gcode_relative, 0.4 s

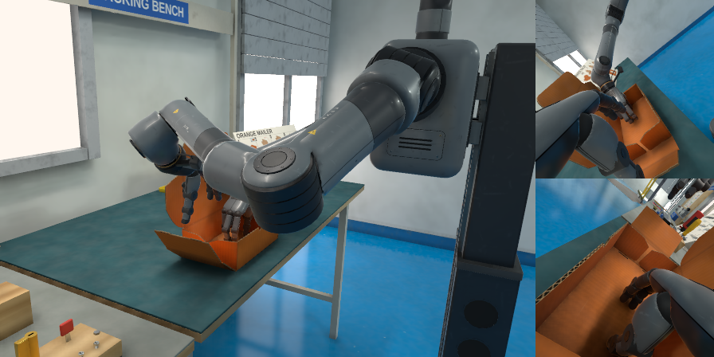R 511 -68 839, 0 0 -100, 6 100 0, 52, tips 17 12 124, 27 81 125, 6 81 124, -13 41 67. L 478 184 1007, 0 -18 -98, -2 98 -18, 96, tips 17 13 122, 29 -106 123, 6 -107 124, -13 -40 67. Base. Camera -16 931 1299, 39 -89 -24, -91 -41 4

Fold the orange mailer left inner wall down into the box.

T1 G91 G1 X0.0 Y0.0 Z0.0 A0.0 B0.0 C0.0 S51.9
T2 G91 G1 X12.8 Y75.1 Z-23.9 A-7.4 B-0.2 C-0.2 S71.2
T2 M100 (thumb) 0.0 -10.3 1.1
T2 M100 (index) -0.9 12.5 1.2
T2 M100 (middle) 0.0 13.9 -0.1
